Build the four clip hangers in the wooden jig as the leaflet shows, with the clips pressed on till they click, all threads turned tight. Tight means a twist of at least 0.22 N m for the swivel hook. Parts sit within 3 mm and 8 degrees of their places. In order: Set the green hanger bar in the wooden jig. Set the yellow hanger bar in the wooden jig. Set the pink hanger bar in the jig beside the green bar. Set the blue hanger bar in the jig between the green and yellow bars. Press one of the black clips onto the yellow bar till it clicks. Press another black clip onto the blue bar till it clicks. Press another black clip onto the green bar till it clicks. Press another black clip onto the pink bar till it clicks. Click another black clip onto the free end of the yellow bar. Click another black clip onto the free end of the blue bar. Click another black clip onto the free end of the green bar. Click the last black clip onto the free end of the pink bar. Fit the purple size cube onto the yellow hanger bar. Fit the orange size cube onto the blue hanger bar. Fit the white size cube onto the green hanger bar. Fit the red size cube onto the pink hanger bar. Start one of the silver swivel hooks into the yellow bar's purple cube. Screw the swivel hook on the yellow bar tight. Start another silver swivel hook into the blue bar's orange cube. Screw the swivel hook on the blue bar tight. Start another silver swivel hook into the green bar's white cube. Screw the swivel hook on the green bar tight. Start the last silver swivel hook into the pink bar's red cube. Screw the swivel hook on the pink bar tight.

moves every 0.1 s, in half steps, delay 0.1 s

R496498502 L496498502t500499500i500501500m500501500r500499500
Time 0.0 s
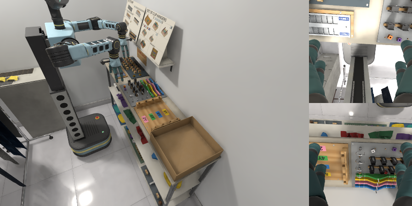C543 R444646476500600500449500586111t519434631i519566631m481566631r481434631e397585417 L441651579500600500551500414112t519566631i519434631m481434631r481566631e376606620

L490506498t500488500i500512500m500512500r500488500
L481516493
L466534485t500489500i500511500m500511500r500489500
L450550479t500489500i500511500m500511500r500489500
L441562472t500489500i500511500m500511500r500489500
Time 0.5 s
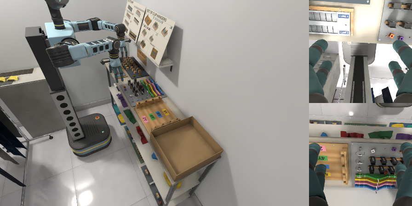C543 R444645477500600500449500586111t519434631i519566631m481566631r481434631e397585417 L436657577500600500551500414088t519552631i519447631m481447631r481553631e375608622

L436566472t500489500i500511500m500511500r500489500
L444558475t500489500i500511500m500511500r500489500
L458542480t500489500i500511500m500511500r500489500
L473524488t500489500i500511500m500511500r500489500
L487510495t500488500i500511500m500511500r500489500
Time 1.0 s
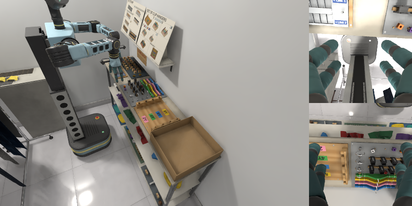C543 R444645477500600500449500586111t519434631i519566631m481566631r481434631e397585417 L426668571500600500551500414055t519534631i519463632m481463632r481537632e371614625

Lt500488500i500512500m500512500r500488500
Lt500487500i500512500m500512500r500488500
Lt500494499i500513499m500513499r500487499
Lt500494499i500506499m500506499r500494499
Lt500496500i500506500m500506500r500494500
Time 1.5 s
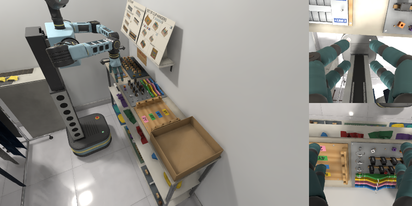C543 R444645477500600500449500586111t519434631i519566631m481566631r481434631e397585417 L425669571500600500551500414026t519520631i519478631m481478631r481522631e371614626

L496500500t500495499i500508498m500508498r500492498
L494498501t500481491i500531485m500531485r500469485
Lt500492497i500512496m500512496r500488496
Lt500483493i500524487m500524487r500476487
Lt500509505i500488506m500489505r500510505
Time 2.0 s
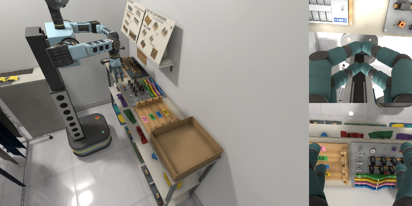C543 R444645477500600500449500586111t519434631i519566631m481566631r481434631e397585417 L425669571500600500551500414000t519507627i519496626m481494627r481506626e371614626

Lt500509504i500488505r500511505
Lt500509503m500489504r500511504
Li500493502
B500497499
Lm500499500r500501500 B501491497
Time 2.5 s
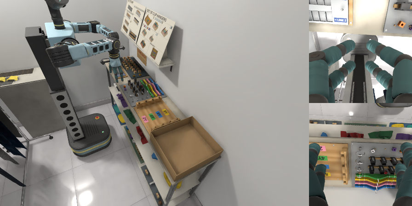C543 R444645477500600500450500586111t519434631i519566631m481566631r481434631e397585417 L425669571500600500551500414016t519516631i519484631m481484631r481516631e371614626

B502485495
B503480494
B503474492
B504469490
R498500496 B505464489
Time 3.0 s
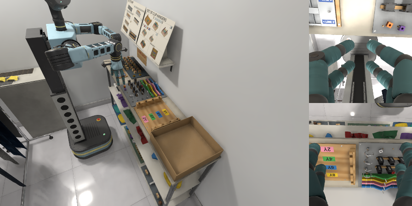C543 R449645466500600500452500587111t519434631i519566631m481566631r481434631e400585408 L432669561500600500549500413017t519516631i519484631m481483631r481517631e379614618

B505459487
B505455486
B506451484
B506447483
B506444482
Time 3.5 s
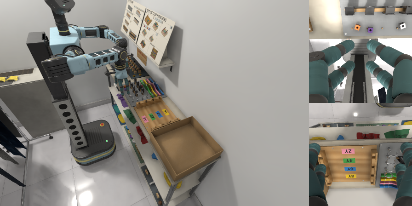C543 R462645437500600500457500590111t519434631i519566631m481566631r481434631e410585381 L450669533500600500543500410017t519516631i519484631m481483631r481517631e402614592

B506442482
B507440481
B507438481
B507437480
B507436480
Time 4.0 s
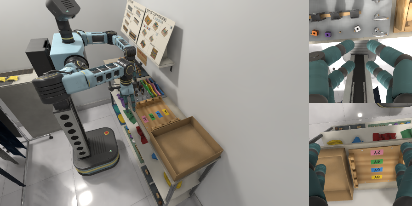C543 R475646401500600500463500593111t519434631i519566631m481566631r481434631e419585349 L470669498500600500537500407017t519516631i519484631m481483631r481517631e426614560

B508436480
B508437480
B507439480
B506440481
B507442482
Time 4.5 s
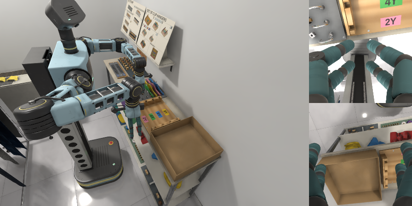C543 R485646367500600500470500595111t519434631i519566631m481566631r481434631e424585322 L487669463500600500530500405017t519516631i519484631m481483631r481517631e444614532

B507445483
B506448484
B505451485
B505455486
B505460487
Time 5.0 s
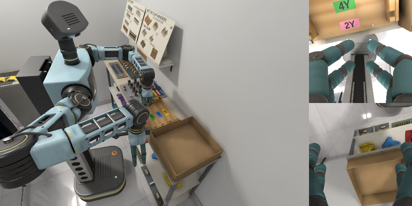C543 R492646335500600500476500597111t519434631i519566631m481566631r481434631e429585293 L499669431500600500524500403017t519516631i519484631m481483631r481517631e462614501

B504464488
B504469490
B503475492
B503481494
B502486496
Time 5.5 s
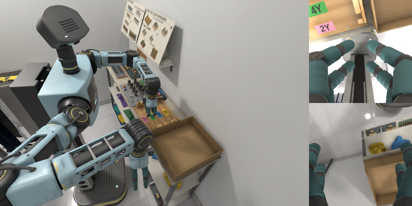C543 R495646314500600500480500598111t519434631i519566631m481566631r481434631e431585273 L507669410500600500520500402017t519516631i519484631m481483631r481517631e473614479

B501492498
hold
hold
hold
R498504501 L498506501
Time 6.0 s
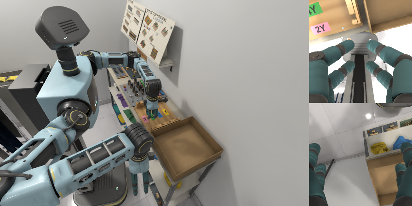C543 R495645312500600500480500598111t519434631i519566631m481566631r481434631e431585271 L507669408500600500520500402017t519516631i519484631m481483631r481517631e474614477

R499520498e502518499 L499518498e501518497
R497538499e502536499 L497536499e501536497
R498552501e502548499 L498552501e500550500
R497556503e502550499 L497558503e500554500
R497550503e502550499 L497552503e500552500
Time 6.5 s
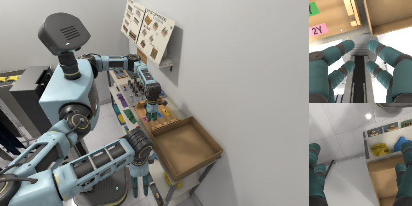C543 R495654312500600500480500598111t519434631i519566631m481566631r481434631e431592271 L507677408500600500520500402017t519516631i519484631m481483631r481517631e474622477

R496548502e502550499 L496548502e500550500
R496544502e502548499 L498544501e501546497
R498544501e502546499 L498544501e501544497
R498536501e502548499 L498536501e502542499
R498522501e500540500 L498522501e502532499
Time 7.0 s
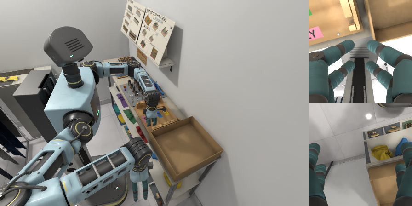C543 R495665312500600500480500598111t519434631i519566631m481566631r481434631e431603271 L507688408500600500520500402017t519516631i519484631m481483631r481517631e474633477

hold
R496500502
L496500502
hold
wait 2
L502500510502496499500
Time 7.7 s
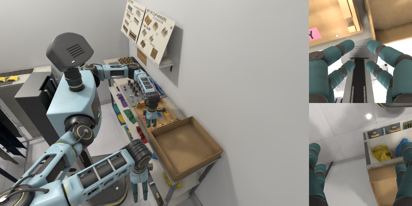C543 R495666312500600500480500598111t519434631i519566631m481566631r481434631e431606271 L507689408500600500520500402017t519516631i519484631m481483631r481517631e474635477

L512500536505486496500
L531500581509468491500
L547498635516444486500e470478564
L555492689522422481500e454468585
L550484735524404476500e434462604
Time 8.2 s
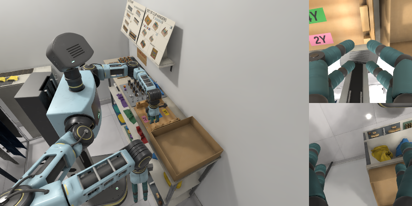C543 R495666312500600500480500598111t519434631i519566631m481566631r481434631e431606271 L514689424505600508543505410017t519517631i519484631m481483631r481517631e469632488

L532476768526392470500e409460613
L505470786526382466500e392462610
L472464786523378465500e375474602
L441466772522380466500e367482588
Re504502498 L417472744518386467500e369490570
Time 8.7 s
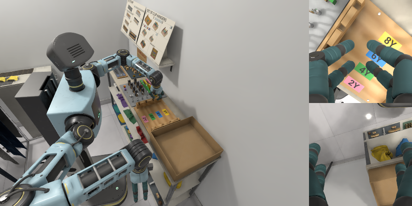C543 R495666312500600500480500598111t519434631i519566631m481566631r481434631e431605271 L516683485510594532597498476017t519517631i519484631m481483631r481517631e443625511

L407482704513400472500e378496550
L410490657511416475500e394504534
L423494611507436481500
L448496568506458489500
L473498532
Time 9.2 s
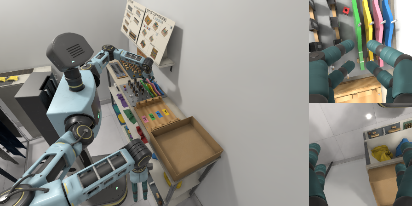C543 R495666312500600500480500598111t519434631i519566631m481566631r481434631e431607271 L498680522502590543591480537017t519517631i519484631m481483631r481517631e423625518

hold
hold
hold
hold
hold
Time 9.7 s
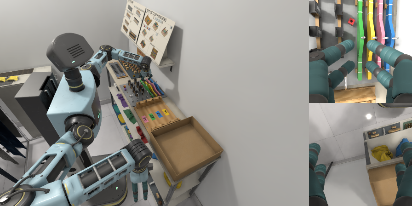C543 R495666312500600500480500598111t519434631i519566631m481566631r481434631e431607271 L495680526500589545587478545017t519517631i519484631m481483631r481517631e420626519

hold
L498500496
hold
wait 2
L500484500502500499500
L503474501501500497500
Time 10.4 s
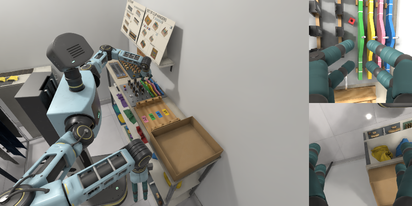C543 R495666312500600500480500598111t519434631i519566631m481566631r481434631e431607271 L495680526500589545587478545017t519517631i519484631m481483631r481517631e420626519

L511484506503500497500
L518508511502498495500
L525548515504500494500
L525582515504500489500
L518610509506500489500
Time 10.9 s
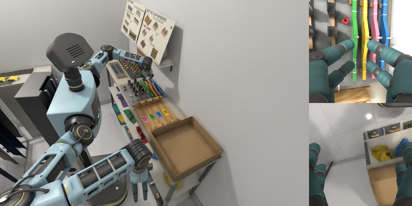C543 R495666312500600500480500598111t519434631i519566631m481566631r481434631e431607271 L499682528503589546586474545017t519517631i519484631m481483631r481517631e422625519

L509620505506500489500
L503598501498500501500e526514494
L501566502492500515500
L501534502488500526500
L503518501486502526500
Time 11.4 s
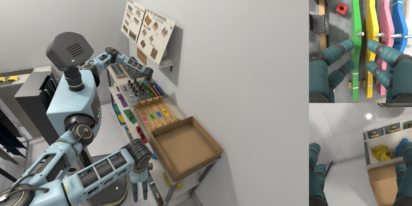C543 R495666312500600500480500598111t519434631i519566631m481566631r481434631e431606271 L501703530501589546586476545017t519517631i519484631m481483631r481517631e428629518

L504506500487502524500
L503502501489500518500
L503500501494500511500
hold
hold
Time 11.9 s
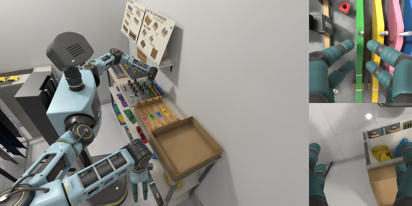C543 R495666312500600500480500598111t519434631i519566631m481566631r481434631e431606271 L502705530487591538588493546017t519517631i519484631m481483631r481517631e436630515

L497500499500500500500
hold
L497502499
L497510499
L496520502
L496528502
L498526501t500495500i500505500m500504500r500496500
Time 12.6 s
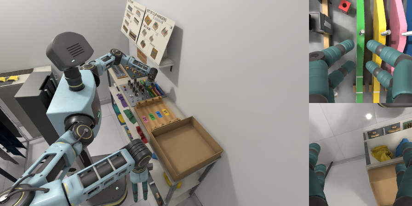C543 R495666312500600500480500598111t519434631i519566631m481566631r481434631e431606271 L501708530487591538588493546017t519517631i519484631m481483631r481517631e437630515

L499520498
L499512498t500495500i500505500m500504500r500496500
L497506499t500499500i500504500m500504500r500496500
Lt500491496i500513494m500513495r500488495
Lt500482490i500526485m500526486r500475486
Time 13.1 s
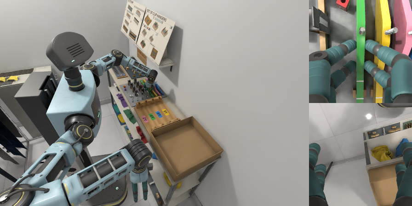C543 R495666312500600500480500598111t519434631i519566631m481566631r481434631e431606271 L501711530487591538589493546009t519513631i519488631m481487631r481513631e438632514

Lt500475485i500535475m500534476r500466476
Li500534476m500533477r500467477
L500496500t500477487
L498486501502500495500m500532478r500468478
L497472499506500489500
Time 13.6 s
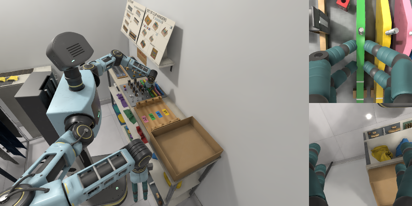C543 R495666312500600500480500598111t519434631i519566631m481566631r481434631e431606271 L501711530487591538588493546005t519511630i519489630m481489630r481510630e438632514

L490462498518500463500
L489454494528500443500
L489440490524500451500
L497428484510500478500
L504430470500500500500
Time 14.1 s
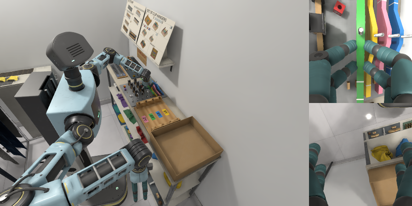C543 R495666312500600500480500598111t519434631i519566631m481566631r481434631e431606271 L500701529513585551582462543005t519510630i519489630m481489630r481510630e424630518

L511438448495500509500
L515454423494500511500e547480487
L518464401495500513500e564476481
L519476385495500513500
L520484378493500514500
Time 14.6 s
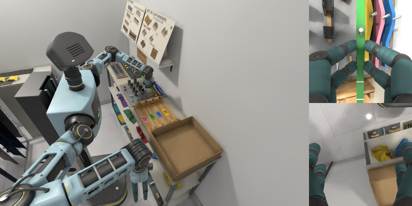C543 R495666312500600500480500598111t519434631i519566631m481566631r481434631e431606271 L504690514507587549584468544005t519510630i519489630m481489630r481510630e429626517

L521490374492500515500
L522492373492500515500
L522492373492500515500
L522492373493500514500
L522492373493500514500
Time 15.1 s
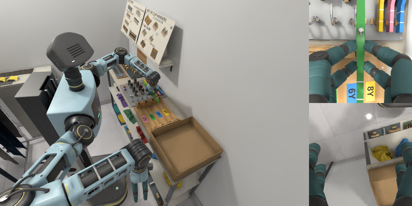C543 R495666312500600500480500598111t519434631i519566631m481566631r481434631e431606271 L509687486498590544587480545005t519510630i519489630m481489630r481510630e448624508

L521492375493500514500e579498424
L521492375491500513500e574496417
L520498378492500512500
L517506390492500512500
L515516405493500510500e547508421
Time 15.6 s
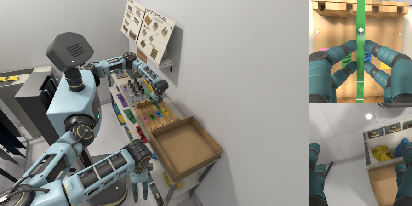C543 R495666312500600500480500598111t519434631i519566631m481566631r481434631e431606271 L515686458488591539588492546005t519510630i519489630m481489630r481510630e466624491

L512532426493500508500e535506433
L509542447494500507500e526514446
L504546471e515522466
L501540488497500503500e507520481
L499526498
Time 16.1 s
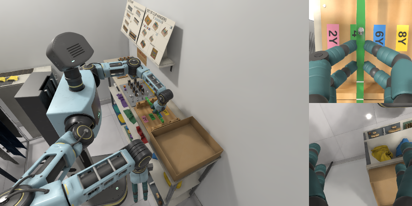C543 R495666312500600500480500598111t519434631i519566631m481566631r481434631e431606271 L518694444482592536589499546005t519510630i519489630m481489630r481510630e474627477

hold
L496502502
hold
hold
hold
hold
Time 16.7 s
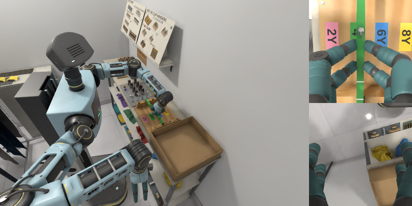C543 R495666312500600500480500598111t519434631i519566631m481566631r481434631e431606271 L518697444481592535589500546005t519510630i519489630m481489630r481510630e475629476

hold
L497498503
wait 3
L498502501
L499506503502500499500
L499514503
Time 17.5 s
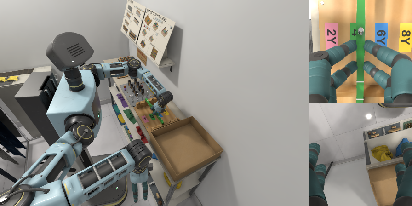C543 R495666312500600500480500598111t519434631i519566631m481566631r481434631e431606271 L518697444481592535589500546005t519510630i519489630m481489630r481510630e474629477

L499518503t500478488i500535475m500533477r500468479
L498518501
L498516501
L496512502
L496508502
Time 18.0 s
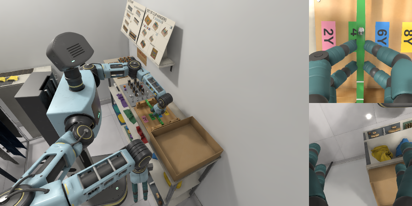C543 R495666312500600500480500598111t519434631i519566631m481566631r481434631e431606271 L518701444482591536589500546005t519511630i519489630m481489630r481511630e475630476

L496504502
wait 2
L498498501
hold
Lt500483492i500528483m500526485r500475486
L498502501t500494498i500510496m500509496r500491496
L499504503t500501500i500499500m500499500r500501500
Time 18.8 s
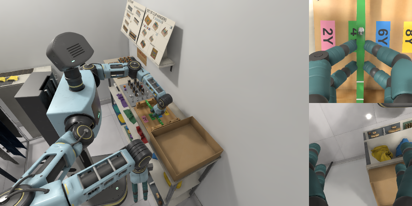C543 R495666312500600500480500598111t519434631i519566631m481566631r481434631e431606271 L518702444482591536589500546005t519511630i519489630m481489630r481511630e475631476

Lt500503500i500497500m500497500r500503500
Lt500505500i500495500m500495500r500505500
Lt500508500i500492500m500492500r500508500
L498498501i500492500r500507501
L496482502i500495500
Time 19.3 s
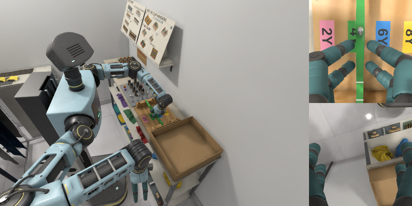C543 R495666312500600500480500598111t519434631i519566631m481566631r481434631e431606271 L518703444481591536589500546022t519519630i519481631m481481630r481518630e475631475

L496464502499500498500t500499501i500501500m500500501r500500501
L494442507500500496500t500494499i500512497m500510498r500490497
L494428511502500495500t500497500i500504500m500503500r500496500
L493424523504500494500t500494498i500509497m500509497r500490497
L490432536506500493500t500485494i500520490m500521490r500479490
